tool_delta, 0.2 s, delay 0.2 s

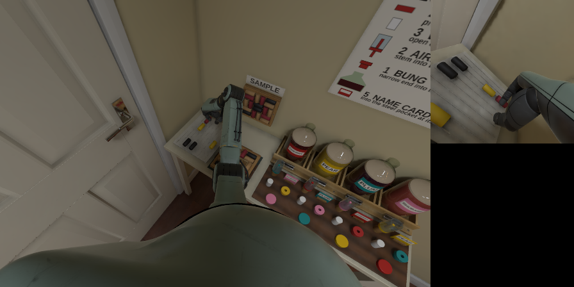R -12 732 663, 12 99 11, -83 4 55, 10, tips 20 35 149, 21 77 150, 8 52 89, -13 49 79. Base. Head 21 55. Camera 802, 0 82 57, 100 0 0

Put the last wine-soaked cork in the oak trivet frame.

R481549517496498501499t500500500i500500500m500500500r500500500 B500500500
